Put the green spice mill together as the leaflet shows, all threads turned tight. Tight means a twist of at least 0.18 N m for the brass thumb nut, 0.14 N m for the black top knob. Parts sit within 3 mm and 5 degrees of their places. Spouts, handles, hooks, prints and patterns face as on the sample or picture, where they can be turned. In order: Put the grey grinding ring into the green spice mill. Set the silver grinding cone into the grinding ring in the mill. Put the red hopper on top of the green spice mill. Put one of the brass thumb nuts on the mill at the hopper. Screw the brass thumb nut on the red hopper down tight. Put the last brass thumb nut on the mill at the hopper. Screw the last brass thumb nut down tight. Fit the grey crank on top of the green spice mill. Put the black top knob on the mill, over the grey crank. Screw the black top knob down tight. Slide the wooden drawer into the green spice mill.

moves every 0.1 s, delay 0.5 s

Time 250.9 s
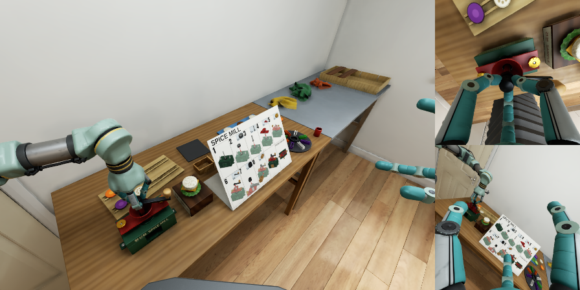C539 R577552306414507551550490586142t500418647i571541647m429541647e621612249 L436624333500600500565500576018t500516645i515490646m485494646e376562296

L498497501501548499500
L498497502501547499500
L498497502501547499500
L499497502501548500500i464521471m534515472
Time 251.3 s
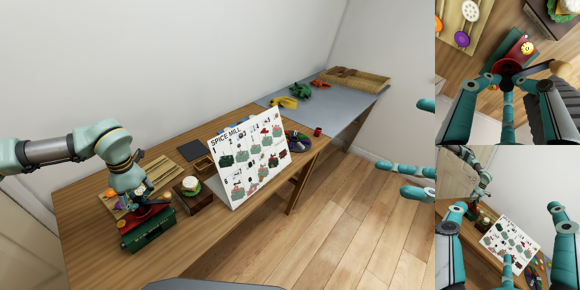C539 R577552306414507551550490586142t500418647i571541647m429541647e621612249 L436624333500600499597501523018t500516646i517491646m486493645e376558297

L499497503501548500500
L500497503501548500500
L500497503500548500500i463520471m533516473
L501497502500548500500
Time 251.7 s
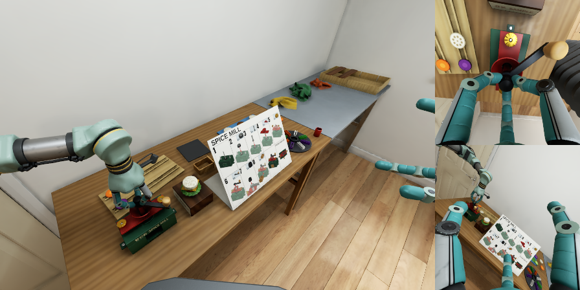C539 R577552307414507551550490586142t500418647i571541647m429541647e622612249 L436624333500600500594500467018t500516645i519493646m488491645e376555297

L501497502501548500500
L501497502501548500500
L502497501501548500500i463519471m533517473
L502497501500548500500
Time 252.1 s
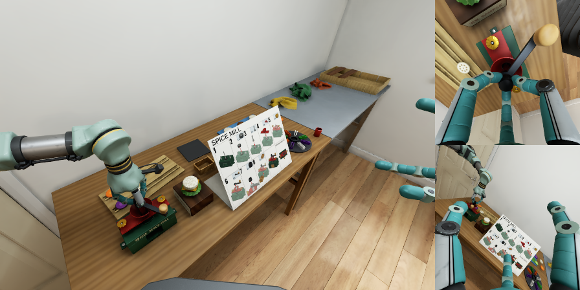C539 R577552307414507551550490586142t500418647i571541647m429541647e622612249 L436624333500600500561500421018t500516645i519493646m489491645e377553297

L502497500500545500500
L502497500500532500500
L502497500501517500500
Lt501473483i463519470m533517473
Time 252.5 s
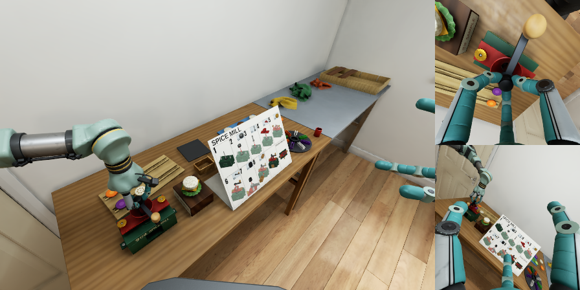C539 R577552307414507551550490586142t500418647i571541647m429541647e622612249 L436624333500600500509500400018t500516645i519492646m488491645e377550297

hold
hold
Lt500485493i479511488m519509489
Lt500500501i500501500m501500500
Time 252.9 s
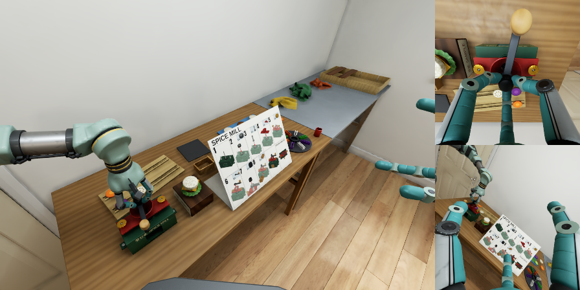C539 R577552306414507551550490586142t500418647i571541647m429541647e622612249 L436624333500600499465499406018t500516645i519492646m488491645e378548297

L502497499500499500500t500501500i501500500m499499500
Lt500502499i502499500m498499499
Lt500503499i502498500m498498499
Lt500505500i503497500m495497500
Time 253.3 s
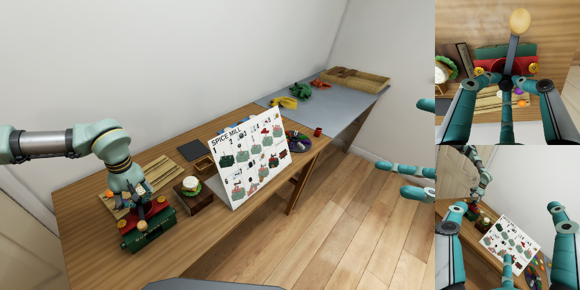C539 R577552306414507551550490586142t500418647i571541647m429541647e622612249 L436624333500600500460500408018t500516646i519491646m488491646e378548297

Lt500505500i502498500m494497500
Li500499500
Lt500502500i499499500
hold
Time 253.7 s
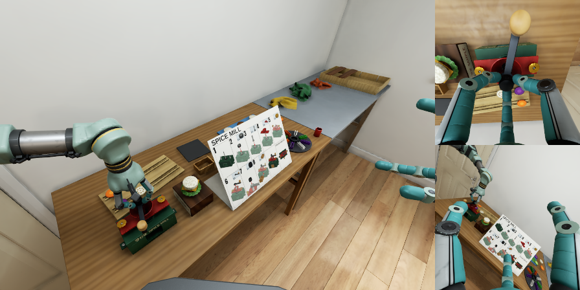C539 R577552306414507551550490586142t500418647i571541647m429541647e622612249 L436624333500600500460500408025t500520646i521490646m484490646e378548297

hold
L500499499500496500500
L500499499500478500500
L500498499500457500500
